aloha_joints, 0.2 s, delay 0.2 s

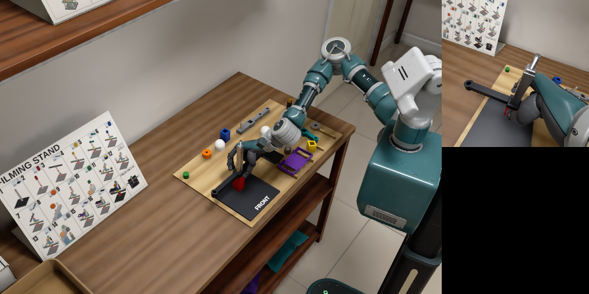R joints 100 35 -118 123 36 -60 128, 506 12 105, 9 39 -92, 98 -19 1, 40, tips 15 19 124, 23 74 125, 6 75 125, -10 40 65, -21 39 58. Torso joints 666. Base. Camera 53 933 1179, 36 -63 -69, -87 -50 1
[1.742, 0.619, -2.065, 2.147, 0.622, -1.046, 2.240, 0.42, 0.015, 0.019, 0.124, 0.023, 0.074, 0.125, 0.006, 0.075, 0.125, -0.010, 0.040, 0.065, -0.021, 0.039, 0.058, 0.666, 0.000, 0.000, 0.000]

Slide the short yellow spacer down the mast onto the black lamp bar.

[1.774, 0.661, -2.061, 2.180, 0.651, -1.043, 2.213, 0.42, 0.015, 0.019, 0.124, 0.023, 0.074, 0.125, 0.006, 0.074, 0.125, -0.010, 0.040, 0.066, -0.021, 0.039, 0.059, 0.666, 0.000, 0.000, 0.000]
